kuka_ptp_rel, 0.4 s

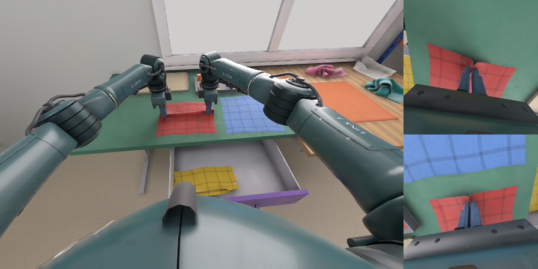R joints 80 2 -82 32 -102 86 -61, 625 -90 810, 0 0 -100, -100 -2 0, 3. L joints 76 5 -68 37 -115 91 120, 623 106 810, 0 1 -100, 100 1 0, 7. Torso joints 318. Base. Head -6 49. Camera 107 -8 1243, 66 -7 -75, -10 -100 0

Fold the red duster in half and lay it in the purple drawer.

R: PTP_REL {A1 3.17, A2 2.26, A3 0.80, A4 5.05, A5 1.13, A6 4.00, A7 2.58}
R: GRIP(5.9)
L: PTP_REL {A1 2.73, A2 1.82, A3 0.84, A4 4.54, A5 1.32, A6 4.48, A7 2.25}
L: GRIP(6.6)
